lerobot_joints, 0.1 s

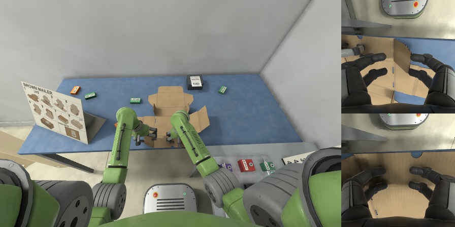R joints -22 -28 69 51 36 -112 -31, 418 -57 1, 1 0 -100, 1 100 0, 45, tips 18 -31 131, 18 30 130, -18 30 131, -18 -32 131. L joints -3 -38 76 61 56 -121 -44, 413 120 53, 0 -25 -97, 1 97 -25, 46, tips 19 31 130, 18 -31 131, -18 -31 131, -18 31 130. Torso joints 740. Base. Head -2 56. Camera 98 1 775, 56 -2 -83, -3 -100 0
{"right_j1.pos": -22.5, "right_j2.pos": -27.9, "right_j3.pos": 68.8, "right_j4.pos": 51.4, "right_j5.pos": 36.4, "right_j6.pos": -112.1, "right_j7.pos": -30.5, "right_grip.pos": 35, "right_thumb_x.pos": 18.1, "right_thumb_y.pos": -30.8, "right_thumb_z.pos": 130.7, "right_index_x.pos": 18.4, "right_index_y.pos": 29.9, "right_index_z.pos": 130.3, "right_middle_x.pos": -18.4, "right_middle_y.pos": 30.1, "right_middle_z.pos": 130.6, "right_ring_x.pos": -18.4, "right_ring_y.pos": -31.8, "right_ring_z.pos": 130.7, "left_j1.pos": -2.6, "left_j2.pos": -38.3, "left_j3.pos": 76.3, "left_j4.pos": 61.0, "left_j5.pos": 56.4, "left_j6.pos": -121.3, "left_j7.pos": -43.9, "left_grip.pos": 37, "left_thumb_x.pos": 18.8, "left_thumb_y.pos": 31.1, "left_thumb_z.pos": 129.7, "left_index_x.pos": 18.4, "left_index_y.pos": -31.2, "left_index_z.pos": 130.5, "left_middle_x.pos": -18.4, "left_middle_y.pos": -31.0, "left_middle_z.pos": 130.5, "left_ring_x.pos": -18.4, "left_ring_y.pos": 30.5, "left_ring_z.pos": 129.6, "t1.pos": 740.4, "forward.pos": 0.0, "left.pos": 0.0, "turn_left.pos": 0.0, "pan.pos": -1.9, "tilt.pos": 56.0}

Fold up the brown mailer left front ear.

{"right_j1.pos": -22.6, "right_j2.pos": -27.0, "right_j3.pos": 67.4, "right_j4.pos": 50.5, "right_j5.pos": 35.8, "right_j6.pos": -111.0, "right_j7.pos": -31.0, "right_grip.pos": 42, "right_thumb_x.pos": 18.0, "right_thumb_y.pos": -32.5, "right_thumb_z.pos": 131.8, "right_index_x.pos": 18.4, "right_index_y.pos": 36.1, "right_index_z.pos": 134.3, "right_middle_x.pos": -18.4, "right_middle_y.pos": 38.1, "right_middle_z.pos": 132.6, "right_ring_x.pos": -18.4, "right_ring_y.pos": -30.5, "right_ring_z.pos": 132.3, "left_j1.pos": -4.3, "left_j2.pos": -37.2, "left_j3.pos": 79.1, "left_j4.pos": 57.6, "left_j5.pos": 60.7, "left_j6.pos": -124.0, "left_j7.pos": -39.5, "left_grip.pos": 32, "left_thumb_x.pos": 18.8, "left_thumb_y.pos": 25.5, "left_thumb_z.pos": 128.8, "left_index_x.pos": 18.4, "left_index_y.pos": -31.3, "left_index_z.pos": 130.4, "left_middle_x.pos": -18.4, "left_middle_y.pos": -30.9, "left_middle_z.pos": 130.5, "left_ring_x.pos": -18.4, "left_ring_y.pos": 25.1, "left_ring_z.pos": 129.3, "t1.pos": 739.1, "forward.pos": 0.0, "left.pos": -0.1, "turn_left.pos": 0.0, "pan.pos": -1.9, "tilt.pos": 56.0}
